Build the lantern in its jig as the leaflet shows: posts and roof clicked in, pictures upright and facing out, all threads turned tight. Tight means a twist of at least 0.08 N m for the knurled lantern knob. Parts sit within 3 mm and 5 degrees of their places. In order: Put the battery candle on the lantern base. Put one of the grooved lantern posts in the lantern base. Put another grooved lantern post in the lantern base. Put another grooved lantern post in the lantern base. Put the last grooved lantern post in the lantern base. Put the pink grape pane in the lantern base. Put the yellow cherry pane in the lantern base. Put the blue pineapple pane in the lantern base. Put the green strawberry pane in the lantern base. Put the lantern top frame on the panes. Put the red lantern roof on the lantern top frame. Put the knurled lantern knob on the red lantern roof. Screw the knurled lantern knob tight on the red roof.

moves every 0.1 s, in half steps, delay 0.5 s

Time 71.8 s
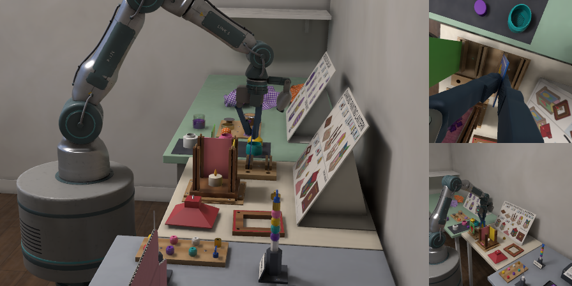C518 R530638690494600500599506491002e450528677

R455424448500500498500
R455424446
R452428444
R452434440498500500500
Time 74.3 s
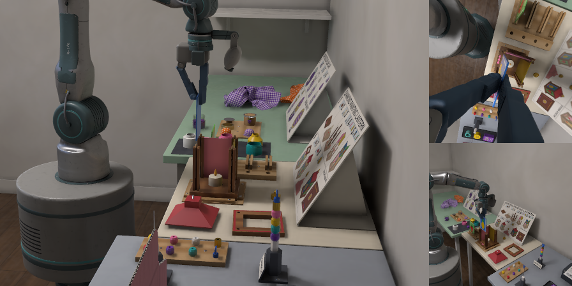C518 R491599639499600500600501491001e403516670

hold
hold
R498524500
R498552500
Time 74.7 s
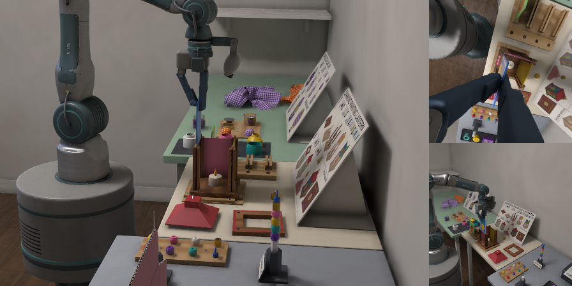C518 R491604639499600500600501491001e404516670

R498568500
R498568500
R498568500
R498566500
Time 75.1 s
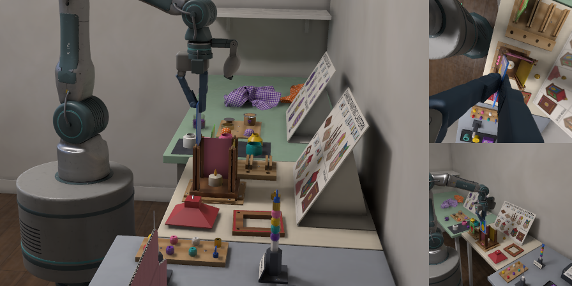C518 R491605639500600500600500491001e404516670

R498554500
R498540500
R498528500
R498520500
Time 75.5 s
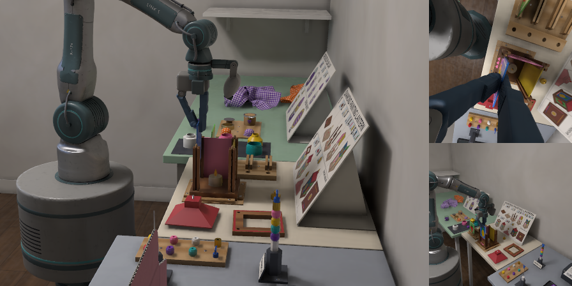C518 R491620639499600500600501491001e408517668

R498510500
hold
hold
R498500500500500500510
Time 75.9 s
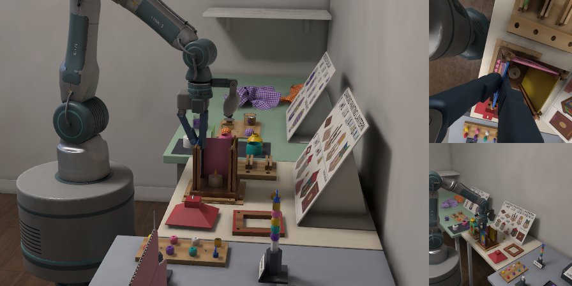C518 R491631639499600500600501491001e414517666

hold
hold
hold
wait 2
R500470500
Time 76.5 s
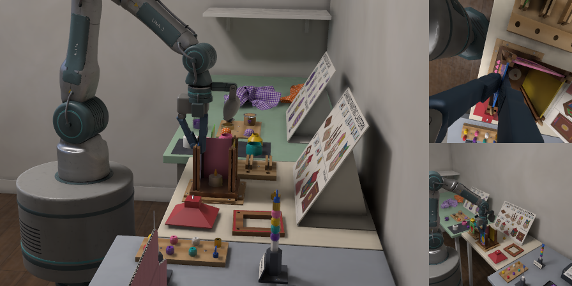C518 R491633639499600500600501491001e415517666

R504444504500500500503
R506428524
R509430547500500502504
R513448573
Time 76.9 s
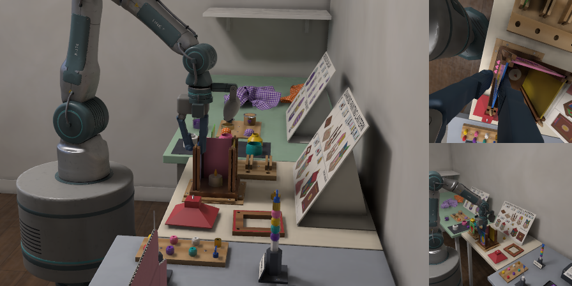C518 R491634639499600500600501491016e415517666

R517472589502500502500
R517496597502500502500
R515510599502500504500
R516520601
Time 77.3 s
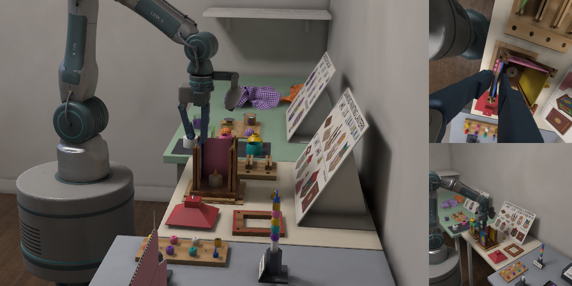C518 R492624641499600500600501491018e411517667

R515524599502500502500
R515526597
R515524593504500502500
R513522577
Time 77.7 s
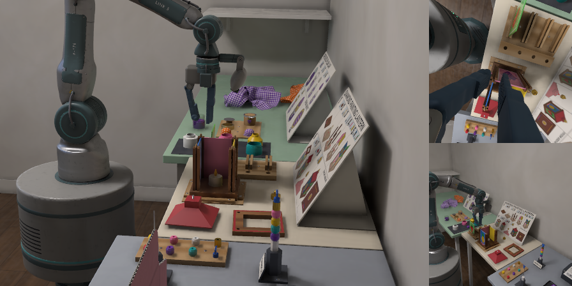C518 R495617657498600500600502491020e409517669

R509516557
R503508532
R499502512502500500500
hold
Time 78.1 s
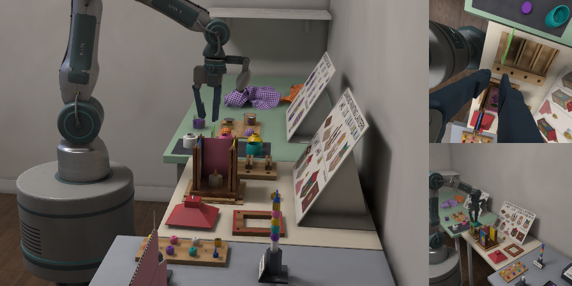C518 R500622680496600499600504491020e416517671

hold
R494520499500500500500
R492540497
R492544497
